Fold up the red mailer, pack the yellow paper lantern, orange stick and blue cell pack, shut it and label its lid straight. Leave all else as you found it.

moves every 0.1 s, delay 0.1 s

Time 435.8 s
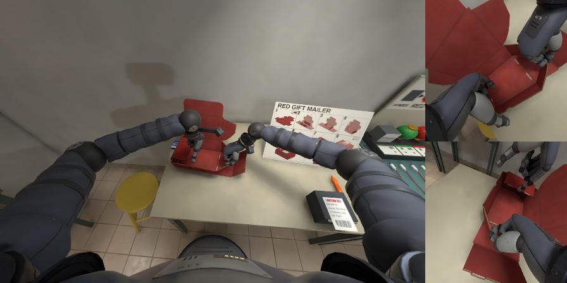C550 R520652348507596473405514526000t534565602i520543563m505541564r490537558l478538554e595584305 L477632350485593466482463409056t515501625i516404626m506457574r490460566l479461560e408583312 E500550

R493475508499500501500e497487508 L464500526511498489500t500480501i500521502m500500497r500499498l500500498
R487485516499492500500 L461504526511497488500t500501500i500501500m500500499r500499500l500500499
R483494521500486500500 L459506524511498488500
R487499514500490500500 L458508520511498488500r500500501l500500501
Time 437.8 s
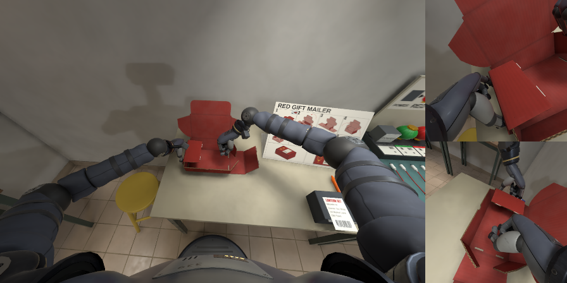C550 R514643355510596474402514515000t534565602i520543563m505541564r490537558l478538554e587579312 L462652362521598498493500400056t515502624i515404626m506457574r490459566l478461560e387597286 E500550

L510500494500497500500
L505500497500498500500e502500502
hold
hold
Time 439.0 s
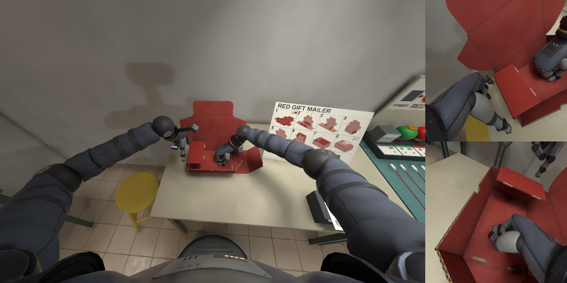C549 R512668356509596474402513515000t536567598i520543563m505541564r490537558l478538554e577591311 L466635357509596475497475403072t515513623i515395624m506457574r490459566l478461560e393590298 E500550

R501521498 L517495498492502506500
R504520498t498497506m500500501 L517497499492502506500
R504520498m500501502 L521504499491502507500
Rt497496507 L524510499490503508500
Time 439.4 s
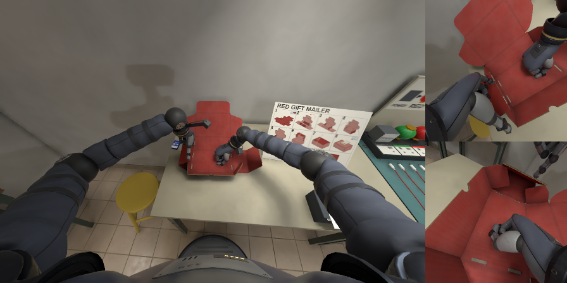C549 R511669358506597475402510515000t536568596i520543563m505539562r490537558l478538554e576593311 L473632355500593464497464407072t515512623i515394623m506457574r490459566l478461560e402589307 E500550

Rt497496508 L520517499491504510500
Rt496495509m501501503 L512522501493505510500
Rt496494510 L504525501496505510500
Rt495493511 L497527501498504511500i498503501e514501505
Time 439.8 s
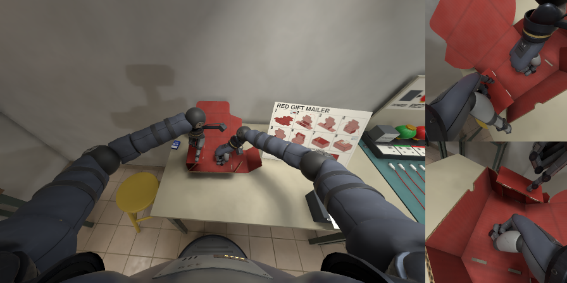C549 R510669358505597476402509515000t535569596i520543563m505540563r490537558l478538554e575593311 L481637354485589456495455411073t515512623i518392623m506457574r490459566l478461560e415589314 E500550

Rt495492512m500502503 L490528501498504512500i497503501
Rt495491513m500502503 L483529501498503513500
Rt494490514 L482524502497502510500i496504501
Rt494489514 L480519502496500509500i495504501
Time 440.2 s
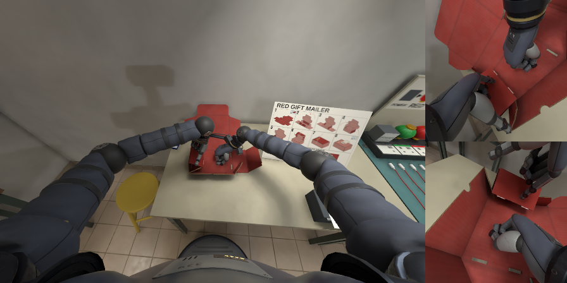C549 R510668358505597475402509515000t535569596i520543563m506540563r490537558l478538554e575593312 L480643353468587462494458410073t515512623i520393623m506457574r490459566l478461560e420588315 E500550

Rt493488515m500502504 L485512504494499505500i495503500
Rt493487516 L491504506493500501500
hold
Rt492485517
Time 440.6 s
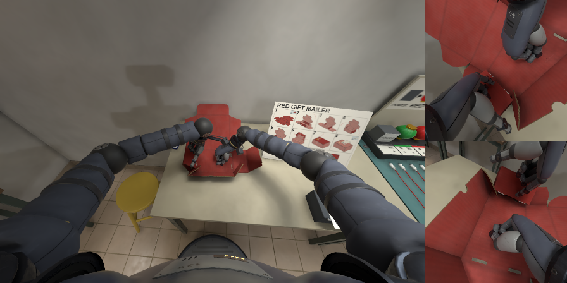C549 R510668358505597475402509515000t535569597i520543563m506541564r490537558l478538554e575593311 L475646353463582457495452413071t515512623i516395624m506457574r490459566l478461560e420588315 E500550

R504521498 L495505504498498501500
Rt491484518 Li496502500
Rt491483518m500500501 Li496503500
Rt491482518 Li496504500
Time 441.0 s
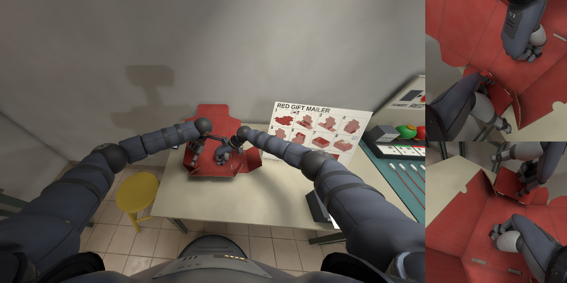C549 R510668358505597475402509515000t535569598i520543563m506541566r490537558l478538554e575593311 L475646353463582456495451413071t515512623i515395624m506457574r490459566l478461560e421588315 E500550

Li497505501
Rt491481518m499500500 L494504503i497507501
Rt490480519 Li497508502
Rm499500499 Li497509502
Rt490479519m500500499 Li498509502
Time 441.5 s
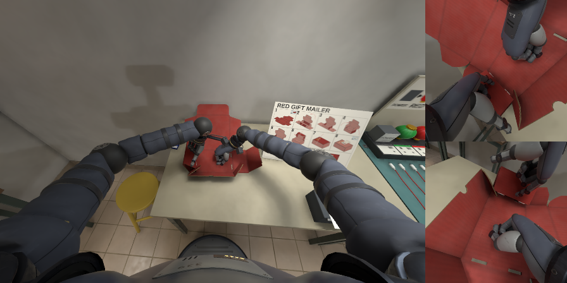C549 R510668358505597474402509515000t535568598i520543563m505541566r490537558l478538554e575593311 L475646353463582456495451413070t515512623i515397624m506457574r490459566l478461560e420588315 E500550

Li498510502
Rt490478519m501499499
hold
Rt489478519 Li499507501
Rt489478519
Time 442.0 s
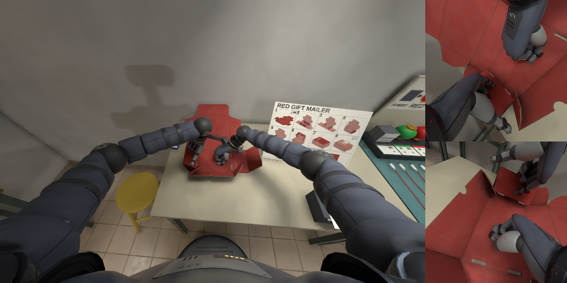C549 R510668358505596474402509515000t534567598i520542563m506540564r490537558l478538554e575593311 L475646353463582456495451413067t515512623i515403626m506457574r490459566l478461560e421588315 E500550

Rt489477519 Li499506501
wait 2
Rt490477519
Li499504501
Li500503501
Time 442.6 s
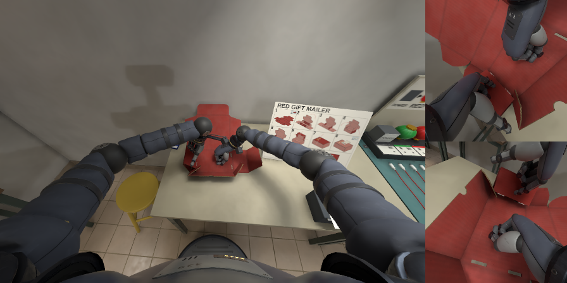C549 R510668358505596474402509515000t534566599i520542563m506540564r490537558l478538554e575593311 L475646353463582456496451413066t515512623i515405626m506457574r490459566l478461560e421588315 E500550

Rt490477519
Rt491477519 Li500502500
Li500501500
Li499500500
Li499499500
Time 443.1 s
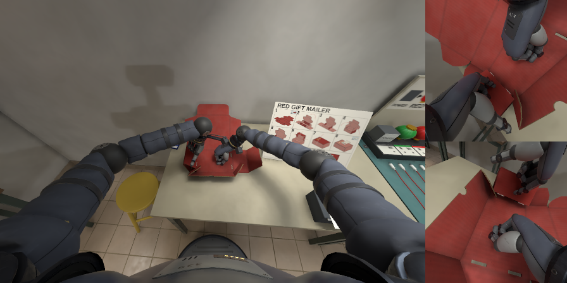C549 R510668358505596474402510515000t534566599i520542563m506540564r490537558l478538554e575593312 L475646353463582456496451413066t515512623i515405626m506457574r490459566l478461560e421588315 E500550

Rt492477519
Li499498499
Li499497499
Rt493477519 Li499496499
hold
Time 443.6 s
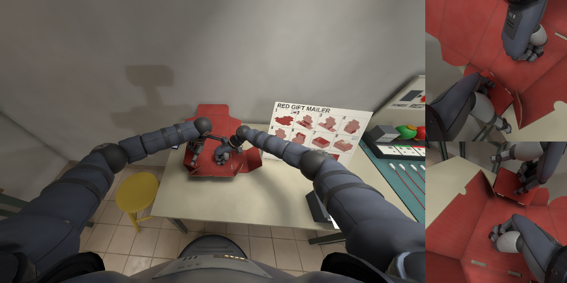C549 R510668358505596474402510515000t534566599i520542563m506540564r490537558l478538554e575593312 L475646353463582456496451413067t515512623i515405626m506457574r490459566l478461560e421588315 E500550

Li499496499
Li499495498
Rt494477519
Li499494498
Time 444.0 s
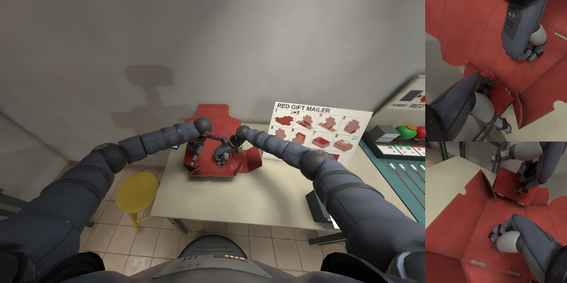C549 R510668358505596474402510515000t534566599i520542563m506540564r490537558l478538554e575593312 L475646353463582456496451413067t515512623i515404626m506457574r490459566l478461560e421588315 E500550

hold
L498504504
L504499504501498500500
Rt494477519 L511493504503497499500i500496499
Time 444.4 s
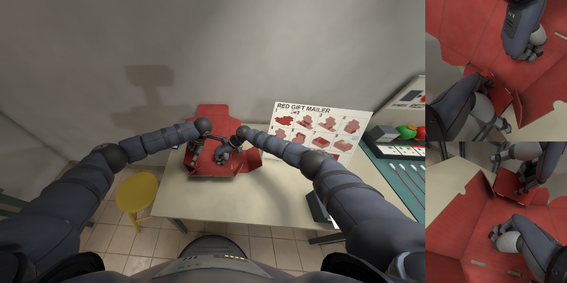C549 R510668358505596474402510515000t534566599i520542563m506540564r490537558l478538554e575593312 L475646353463581455496451413067t515512623i515403626m506457574r490459566l478461560e421588315 E500550

L513489503503498498500
Rt494477519 L511488502502499498500i500497500
L505488501503499498500i500496499
L497489500504499498500i500496499
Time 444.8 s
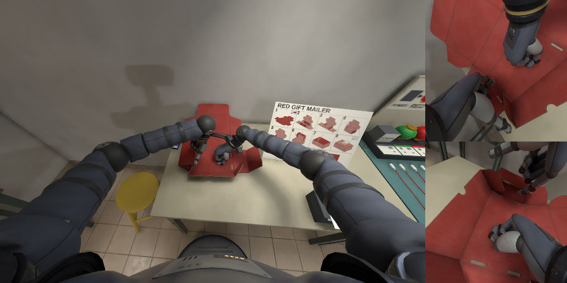C549 R510668358505596474402510515000t535565599i520542563m506540564r490537558l478538554e575593311 L479641353466584458498455411070t515512623i515398624m506457574r490459566l478461560e423587316 E500550

L484494500505499498500
L472500500505499498500
Rt494478519 L465505500504498497500e461498485
L465506500504498496500
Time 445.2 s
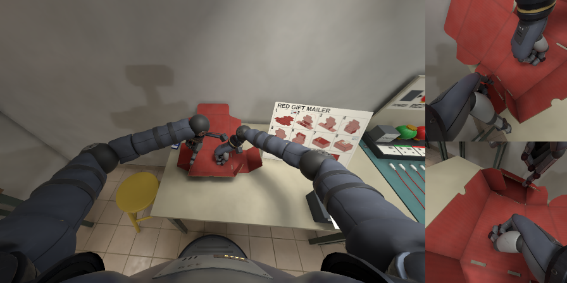C549 R510668358505596474402510515000t535565599i520542563m506540564r490537558l478538554e575593311 L473637351469588465498462407072t515512623i515394623m506457574r490459566l478461560e413587313 E500550

L478505501
hold
L501502504
Li500501500
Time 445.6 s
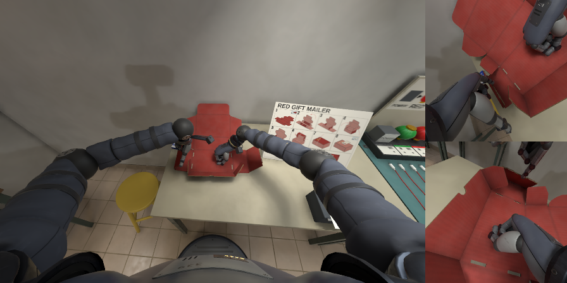C549 R510668358506596474402510515000t535565599i520542563m506540564r490537558l478538554e576593311 L464639351473591468498466406072t515512623i515394623m506457574r490459566l478461560e403586309 E500550

hold
hold
L500503504
L500504506
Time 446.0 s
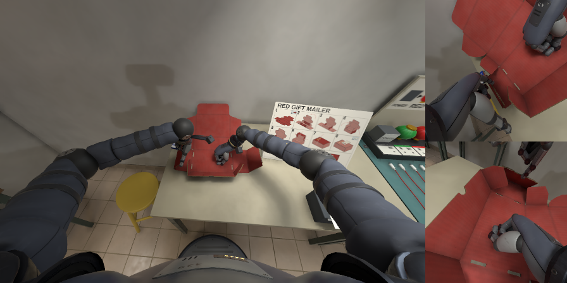C549 R510668358506596474402510515000t535565599i520542563m506540564r490537558l478538554e575593311 L464638351473591468498466406072t515512623i515395623m506457574r490459566l478461560e403586309 E500550

L500505506
hold
hold
hold
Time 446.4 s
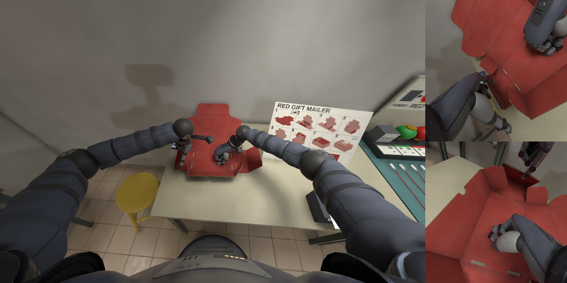C549 R510668358505596474402510515000t535565599i520542563m506540564r490537558l478538554e575593311 L463639351473591468498466406072t515512623i515395623m506457574r490459566l478461560e403586309 E500550

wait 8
Rt495479519
hold
hold
L498503504500500499500
Rt494478519 L485507503502500498500
L472511502503499496500
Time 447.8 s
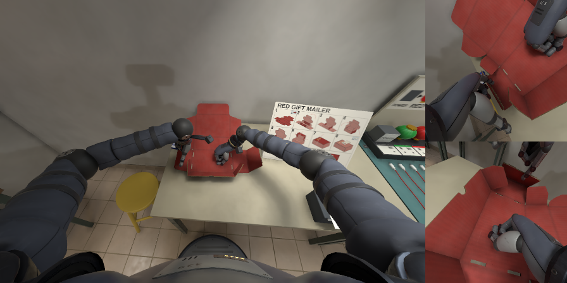C549 R510668358505596474402510515000t535566599i520542563m506540564r490537558l478538554e575593311 L462640352474591469497467406072t515512623i515395623m506457574r490459566l478461560e403586308 E500550

L466514502503498495500
L467514502504498494500
L469512503503497492500
L469510503502497492500
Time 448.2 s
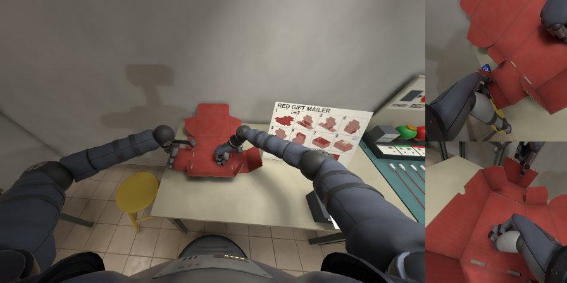C549 R510668358505596474402510515000t535566599i520542563m506540564r490537558l478538554e575593311 L449645351483595474497473404072t515512623i516394623m506457574r490459566l478461560e390587299 E500550

L470510503501498492500
L472511504500498491500e479491479
L481510504499497493500
L494505503499498496500i498501500
